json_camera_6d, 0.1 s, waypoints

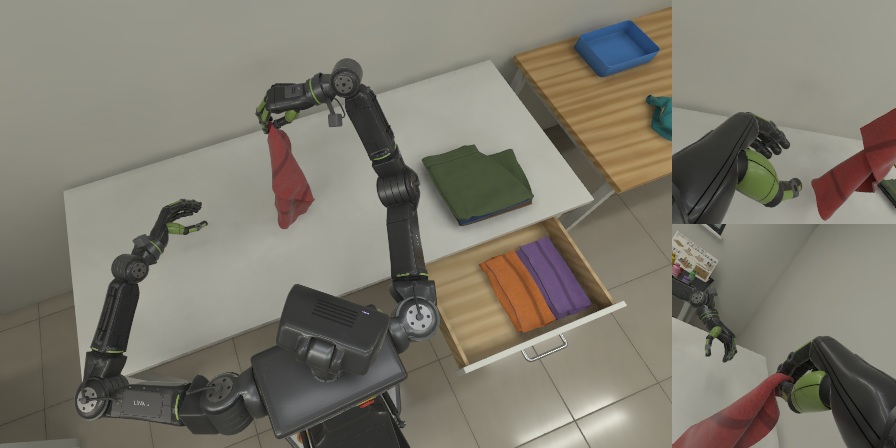R -154 -230 978, -42 42 81, -91 -14 -40, 0, tips 14 50 120, 23 57 126, 3 57 125, -13 51 121, -28 53 109. L -373 -25 1116, 83 -18 53, 40 86 -32, 41, tips 15 -19 125, 21 -75 126, 4 -75 125, -12 -76 121, -28 -78 110. Base. Camera 2066, -2 -43 -90
{"right": {"position": [-0.154, -0.230, 0.978], "rotation": [0.051, 0.896, -0.441, -0.907, -0.143, -0.396], "gripper": 0.000, "thumb": [0.014, 0.050, 0.120], "index": [0.023, 0.057, 0.126], "middle": [0.003, 0.057, 0.125], "ring": [-0.013, 0.051, 0.121], "little": [-0.028, 0.053, 0.109]}, "left": {"position": [-0.373, -0.025, 1.116], "rotation": [0.399, -0.476, -0.784, 0.397, 0.860, -0.320], "gripper": 0.041, "thumb": [0.015, -0.019, 0.125], "index": [0.021, -0.075, 0.126], "middle": [0.004, -0.075, 0.125], "ring": [-0.012, -0.076, 0.121], "little": [-0.028, -0.078, 0.110]}, "base": [0.000, 0.000, 0.000]}

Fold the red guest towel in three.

{"right": {"position": [-0.154, -0.230, 0.978], "rotation": [0.041, 0.897, -0.440, -0.909, -0.150, -0.390], "gripper": 0.000, "thumb": [0.020, 0.078, 0.102], "index": [0.019, 0.034, 0.115], "middle": [0.005, 0.046, 0.120], "ring": [-0.013, 0.052, 0.121], "little": [-0.027, 0.055, 0.109]}, "left": {"position": [-0.373, -0.025, 1.116], "rotation": [0.410, -0.478, -0.777, 0.396, 0.860, -0.320], "gripper": 0.042, "thumb": [0.015, -0.018, 0.125], "index": [0.021, -0.075, 0.126], "middle": [0.004, -0.075, 0.125], "ring": [-0.012, -0.076, 0.121], "little": [-0.028, -0.078, 0.110]}, "base": [-0.030, -0.034, 0.000]}
